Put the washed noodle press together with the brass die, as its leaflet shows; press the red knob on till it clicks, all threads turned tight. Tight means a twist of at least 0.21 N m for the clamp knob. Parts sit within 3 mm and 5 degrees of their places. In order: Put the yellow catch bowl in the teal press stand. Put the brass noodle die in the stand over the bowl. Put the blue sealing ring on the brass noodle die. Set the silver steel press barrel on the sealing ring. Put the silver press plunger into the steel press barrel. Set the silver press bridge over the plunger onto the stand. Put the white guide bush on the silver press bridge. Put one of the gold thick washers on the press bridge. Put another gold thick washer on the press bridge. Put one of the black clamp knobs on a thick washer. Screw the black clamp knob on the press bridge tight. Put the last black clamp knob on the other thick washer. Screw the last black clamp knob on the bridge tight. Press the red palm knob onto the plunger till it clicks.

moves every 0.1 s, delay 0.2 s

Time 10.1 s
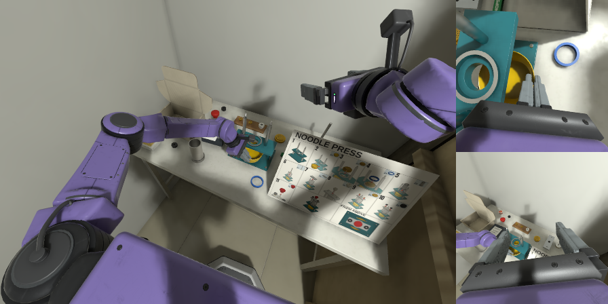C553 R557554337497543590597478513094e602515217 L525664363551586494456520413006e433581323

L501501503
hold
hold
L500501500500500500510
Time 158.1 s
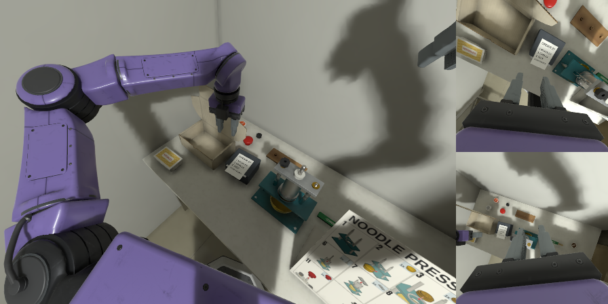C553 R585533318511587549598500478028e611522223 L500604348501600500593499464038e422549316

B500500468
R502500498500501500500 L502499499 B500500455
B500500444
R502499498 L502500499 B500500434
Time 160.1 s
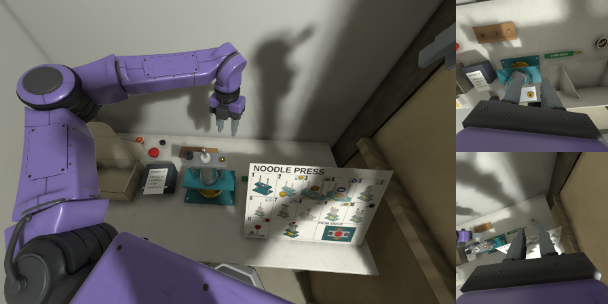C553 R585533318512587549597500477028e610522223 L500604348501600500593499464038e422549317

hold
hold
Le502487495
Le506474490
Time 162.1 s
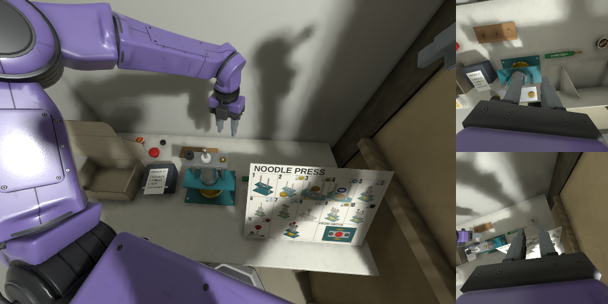C553 R585533318512587549597500477028e611522223 L500604348501600500593499464038e438520300

L463520521500483500500
L457523524500480500500e484507504
L455524524500478500500
L454524524500478501500
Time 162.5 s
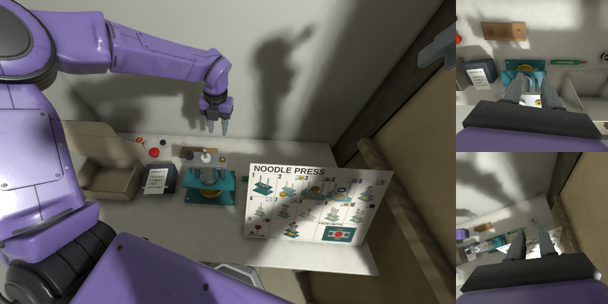C553 R585533318512587549597500477028e611522223 L491609354501600500598499479038e434522301

L454525525500478501500
L454525525500478501500
L454525525500478500500
L454525524500478500500
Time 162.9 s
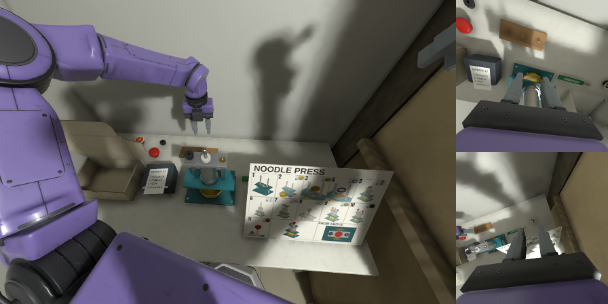C553 R585533318512587549597500477028e610522223 L475618362501600500600499506038e428525303

L453525524501478500500e490515508
L453525524501478501500
L452525525501479501500
L451526526500480501500
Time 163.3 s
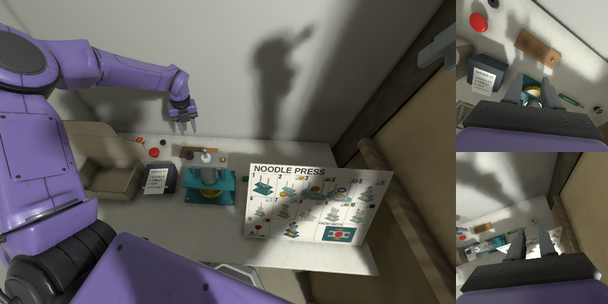C553 R585533318512587549597500477028e611522223 L459627371501600500595499532038e423531306

L450528526500481500500
L450529526500481500500
L451529525501480500500
L455528523501479501500
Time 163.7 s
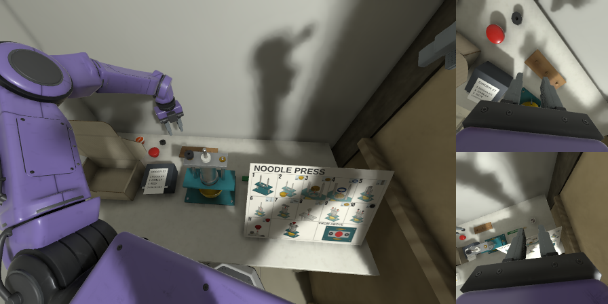C553 R585533318512587549597500477028e610522223 L444634379500600499586500552038e420538310

L460527521501478501505
L467526519500478501500
L471526517500478500503
L474530517500479500500
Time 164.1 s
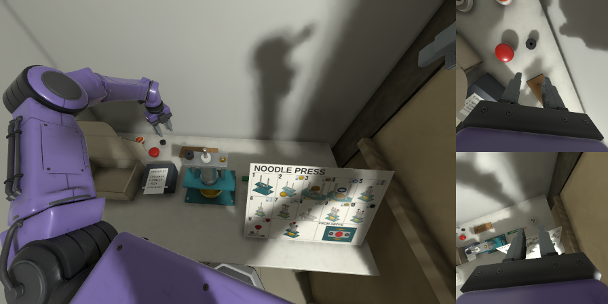C553 R585533318512587549597500477028e610522223 L426646388500600500568500574043e418548314

L474535516501481500500
L481533512501487500500
L488528507501493500500
L496517504
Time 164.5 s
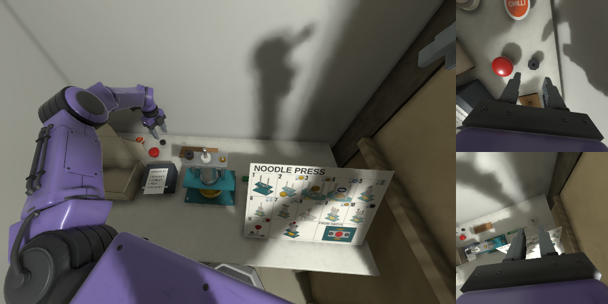C553 R585533318512587549597500477028e610522223 L416656393500600499548501588046e419561319

L499509502
hold
hold
hold
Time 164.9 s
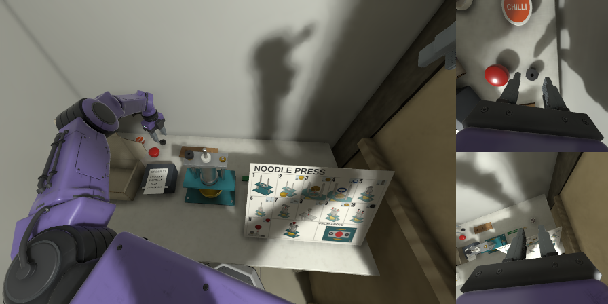C553 R585533318512587549597500477028e610522223 L414662395500600500544500590046e420569320

L500506500500499500500
L500512499
L501518499
L501520500
L501519501
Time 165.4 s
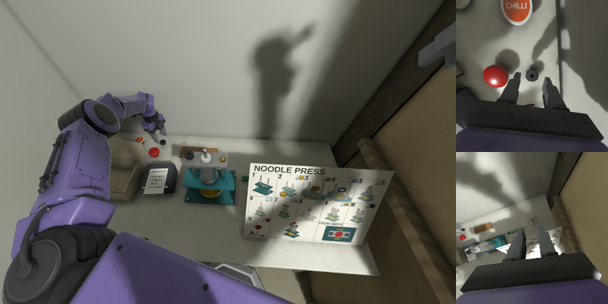C553 R585533318512587549597500477028e610522223 L414664395500600500544500590046e421570321

L500516500
L500510500
L500505500
hold
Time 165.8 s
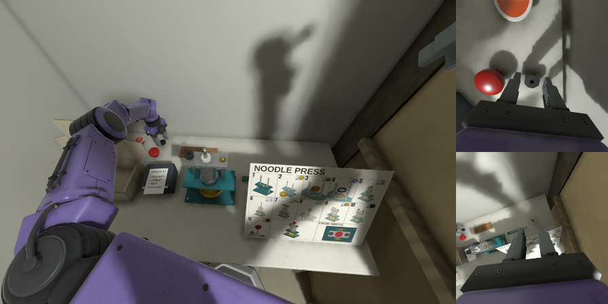C553 R585533318512587549597500477028e610522223 L415671395500600500543500590046e422576321

L500501500
hold
L500500500500500500460
L500500500500500500460
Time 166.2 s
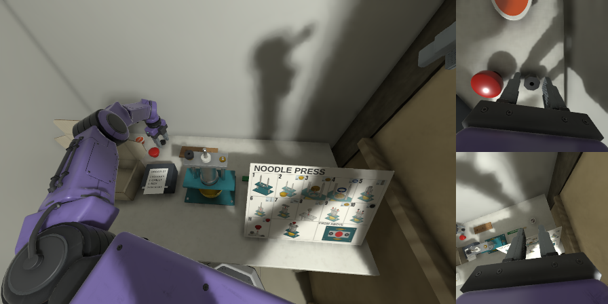C553 R585533318512587549597500477028e610522223 L415672395500600500544500590046e422577321

L500499500500500500471
hold
hold
hold
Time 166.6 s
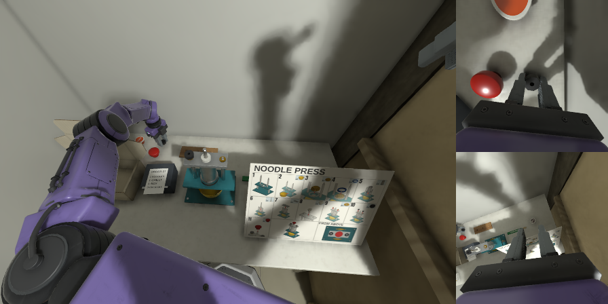C553 R585533318512587549597500477028e610522223 L415672395500600500544500590029e423578321

L500491499
Re500499500 L503481498500501500500e498478499
L511469494500503500500
L521462489500506500500
L532459483500508500500
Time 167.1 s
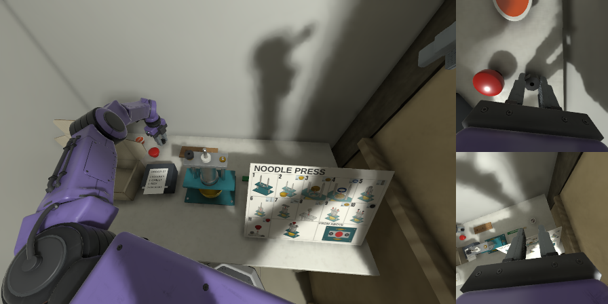C553 R585533318512587549597500477028e610522223 L415670394500600500544500590029e422575321

L540459478499510500500
L546460476499512500500
L547460475499512500500
L547460475499512500500e510457486
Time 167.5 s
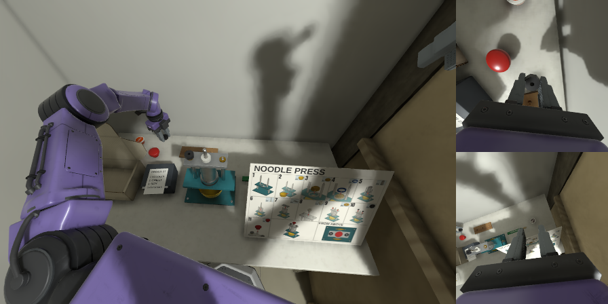C553 R585533318512587549597500477028e610522223 L424657390500600501551499586029e420558318

L547460475499512500500e512460485
L547460475499512500500
L547460475499511500500
L547460474499511500500
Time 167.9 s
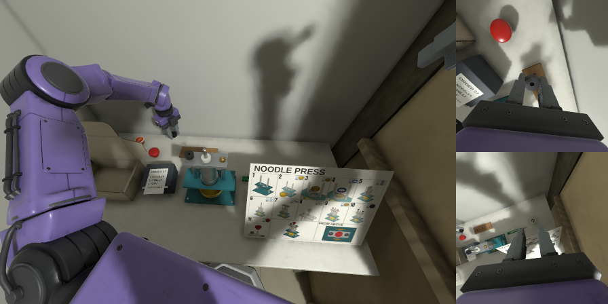C553 R585533318512587549597500477028e610522223 L438645383500600501561499579029e422542313

L547461474499511500500
L547461472499511500500
L546462470500511500500
L545463468500512500500
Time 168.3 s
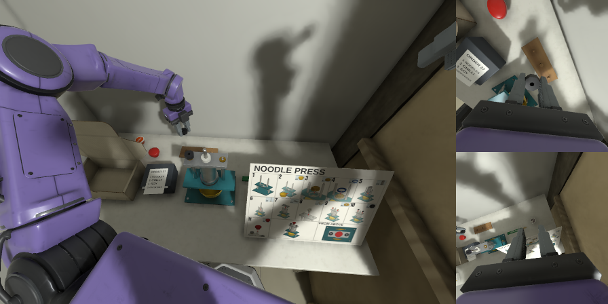C553 R585533318512587549597500477028e610522223 L456629373500600500573500569029e426531307

L544464466500513500500e513476480
L543466463499514500500
L542468460499514500500
L540471456499513500500
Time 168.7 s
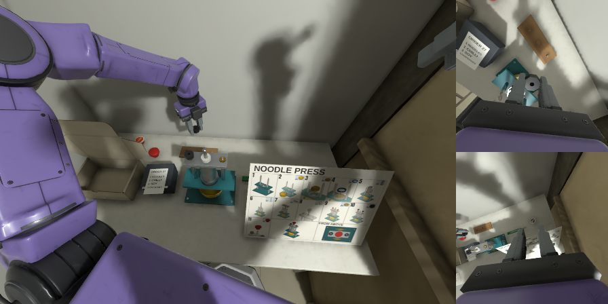C553 R585533318512587549597500477028e610522223 L472617362500600501581500558029e429523301

L538473453499512500500
L536477450499512500500
L534484449499513500500
L526497455499512500500e506491486
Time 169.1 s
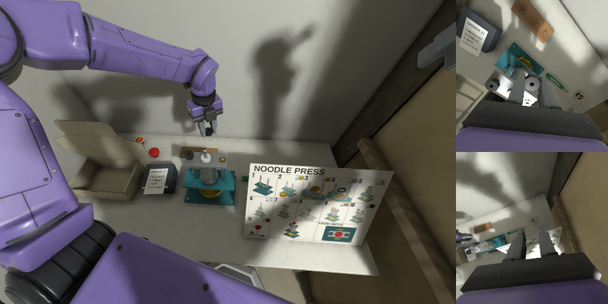C553 R585533318512587549597500477028e610522223 L485606348500600500589500545029e432516293

L518510463499511500500
L510517476
L505518486500504500500
L502517494
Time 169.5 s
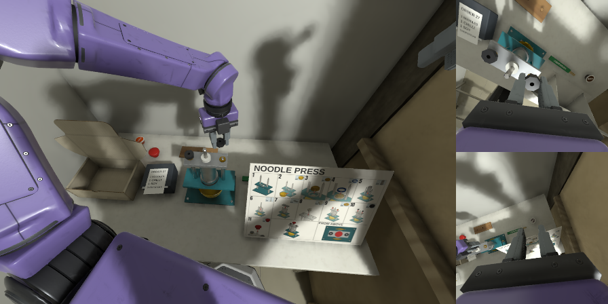C553 R585533318512587549597500477028e610522223 L495603332499600500595500531029e434512288

L500515497
L500510499
L500505500
L500502500
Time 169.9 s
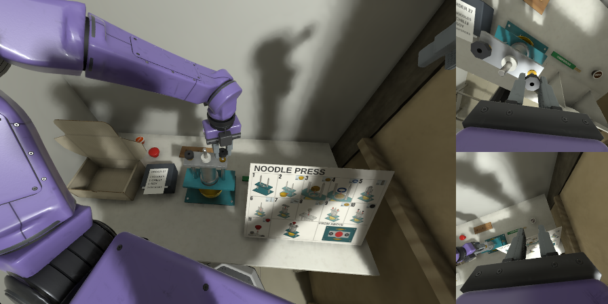C553 R585533318512587549597500477028e610522223 L496610328499600500596501528029e436512289

hold
hold
hold
hold
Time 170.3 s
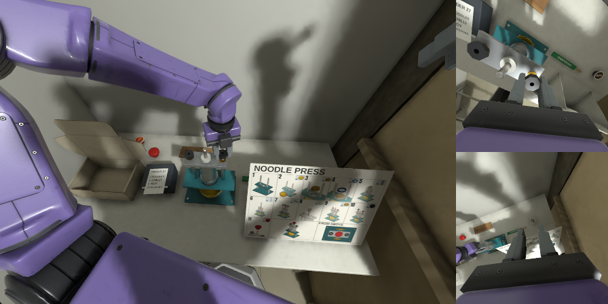C553 R585533318512587549597500477028e610522223 L496611328499600500596500528029e436513290

hold
hold
L500501500
L500504500
L500506500
L500507500
L500506500
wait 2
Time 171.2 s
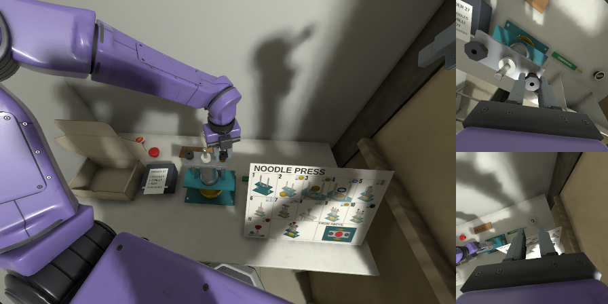C553 R585533318512587549597500477028e610522223 L496613328499600500596501528029e436513291

hold
L500502500500512500500
L500502500500526500500
L500502500500544500500e491507509
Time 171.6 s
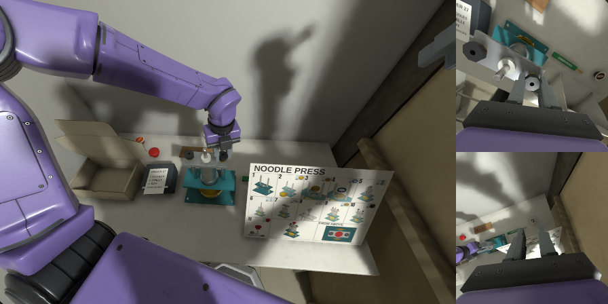C553 R585533318512587549597500477028e610522223 L497613329499600500596500528029e437513291

L500502500500555500500
L500502500500562500500
L500502500499564500500
L500502500499565500500e489511511
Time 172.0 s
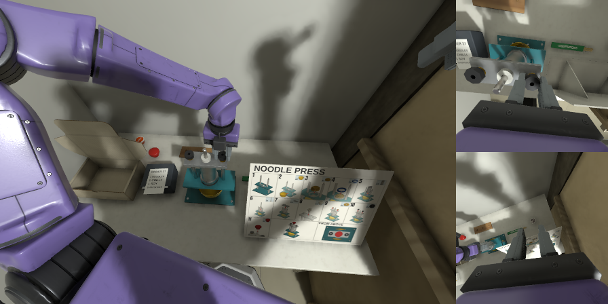C553 R585533318512587549597500477028e610522223 L496613329499600500597501477029e434516294

L500502500499565500500
L500502500499565500500
L500502500499565500500
L500502500499565500500e492510508
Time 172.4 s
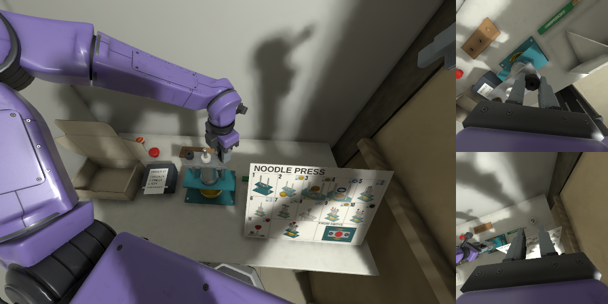C553 R585533318512587549597500477028e610522223 L497614329500600501554501416029e429519298

L500502500499565500500
L500502500499565501500
L500502500499565501500
L500502500499565501500
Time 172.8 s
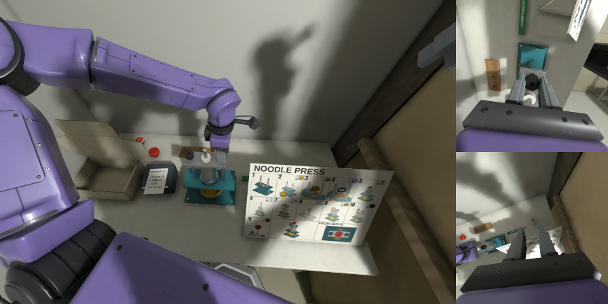C553 R585533318512587549597500477028e610522223 L497614329500600501480501402029e426523300

L500502500499565500500e496507505
L500502500499565500500
L500502500499565501500
L500502500499565501500
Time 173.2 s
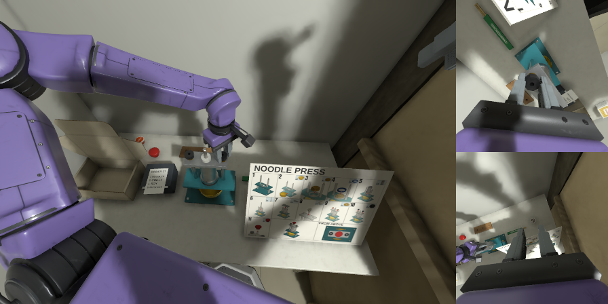C553 R585533318512587549597500477028e611522223 L497614329500600500417500444029e424526303

L500502500499563501500
L500502500499556501500
L500502500500545501500e500502502
L500502500500528501500
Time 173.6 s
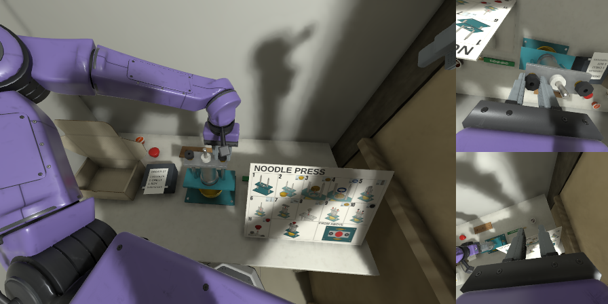C553 R585533318512587549597500477028e610522223 L497614329500600500401500517029e422529304

L500502500500514501500
hold
hold
hold
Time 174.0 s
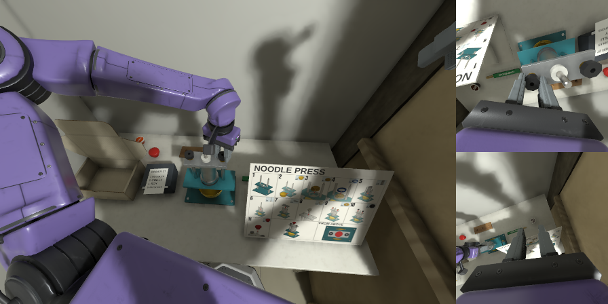C553 R585533318512587549597500477028e610522223 L497614329500600500412500548029e422529305

L500500500500500500500
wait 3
L500500500500500500510
L500500500500500500509
hold
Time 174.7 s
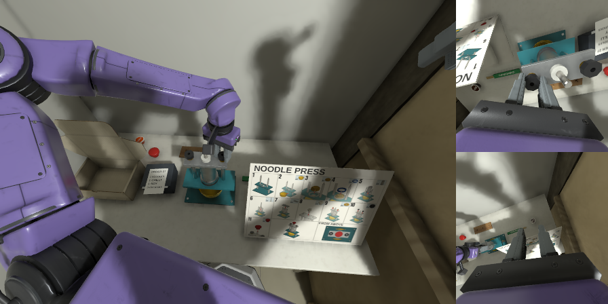C553 R585533318512587549597500477028e610522223 L496614329500600500412500548029e421529304

hold
L500500500500499500500
L500500500500489501500
L500501500500475501500
L500501500500457500500
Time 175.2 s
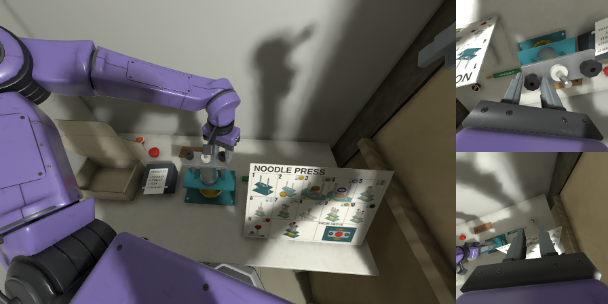C553 R585533318512587549597500477028e610522223 L496614329500600500412500547038e421529304

L500501500500444500500
L500500500500435500500e504493496
L500500500500432500500
L500500500501431500500
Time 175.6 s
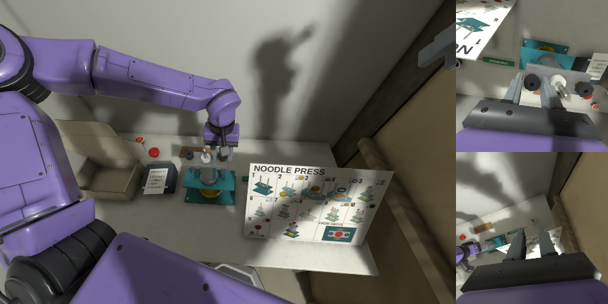C553 R585533318512587549597500477028e610522223 L496614329500600500400500498038e422529304

L500500499501431500500
L500500499501430500500e506491494
L500500500500430500500
L500500500500430500500
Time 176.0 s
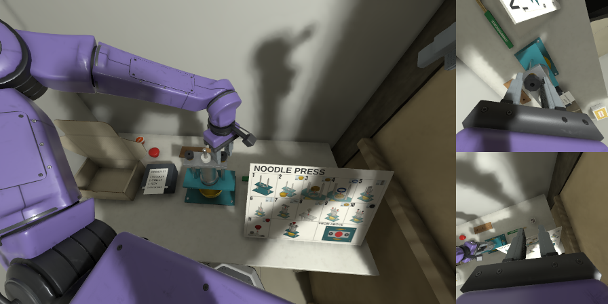C553 R585533318512587549597500477028e610522223 L496614329499600500434500425038e424526303

L500500500500431500500e508490492
L500500500501431500500
L500500500501431500500
L500500500501431500500
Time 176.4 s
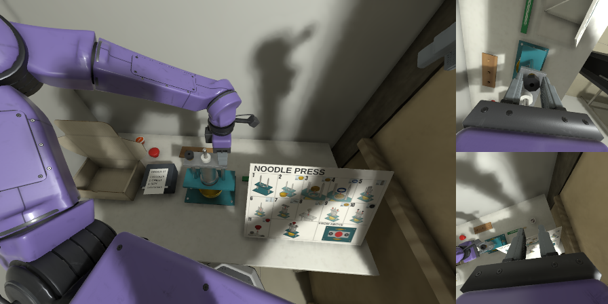C553 R585533318512587549597500477028e610522223 L497614328499600500502500400038e426523301

L500500500500431500500e512488490
L500500500500430500500
L500499500500430500500
L500499500501431501500
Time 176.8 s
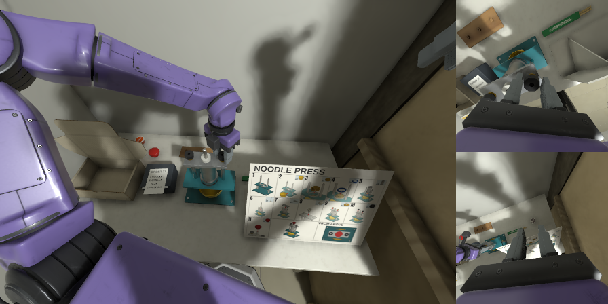C553 R585533318512587549597500477028e610522223 L497614329500600500581500442038e430520298

L500499500501431501500e517487485
L500500500501431500500
L500500500501430500500
L500500499500431500500e512492490
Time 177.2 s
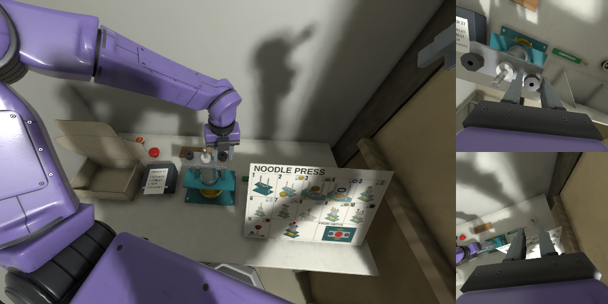C553 R585533318512587549597500477028e610522223 L497614329499600500598501522038e435515293

L500500500500431500500e506497496
L500500500500431500500e500500501
L499500500500431500500
L499500500500438500500
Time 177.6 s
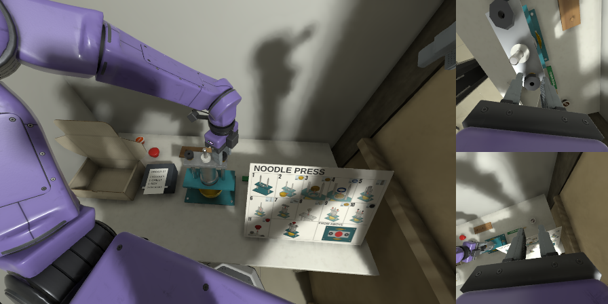C553 R585533318512587549597500477028e610522223 L497614329500600500549500587038e439512289

L500500500500449500500
L501500500500467500500
L501500500500483500500
L499500500
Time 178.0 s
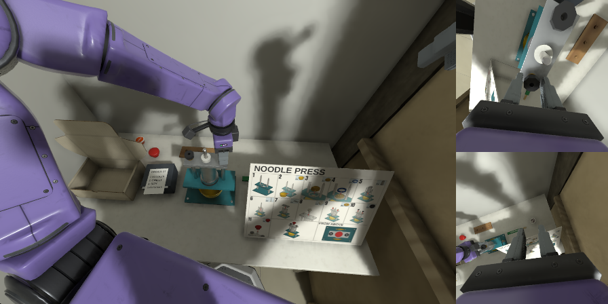C553 R585533318512587549597500477028e610522223 L497614329500600500480500598038e442511287

L499500500500499500462
hold
hold
hold
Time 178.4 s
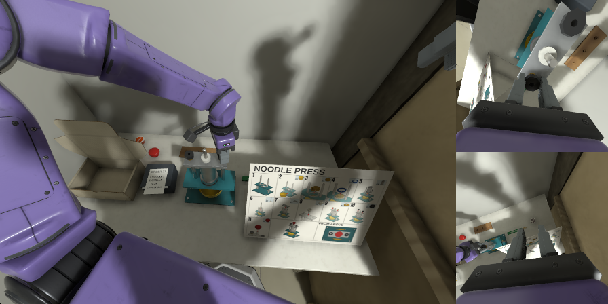C553 R585533318512587549597500477028e610522223 L497614328500600500471500596029e443510286

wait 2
L500500500500514500500
L500500500500529500500
L500500500500547500500
L500500500500558500500
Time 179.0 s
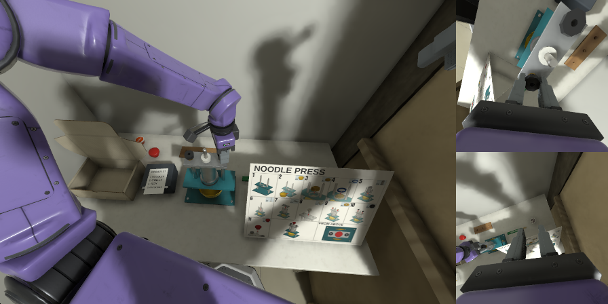C553 R585533318512587549597500477028e610522223 L497614329500600500474500597029e443510287

L500500500500565500500
L500500500500567500500
L500500500499568500500
L500500500499568500500e486512512
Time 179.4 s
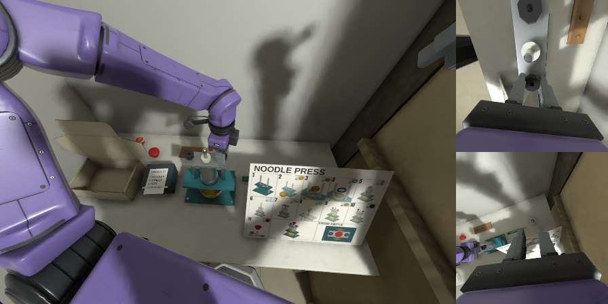C553 R585533318512587549597500477028e610522223 L496614328499600500537500593029e437514291

L500500500499568500500
L500500500499568500500
L500500500499568500500
L500500500499568500500e490511510
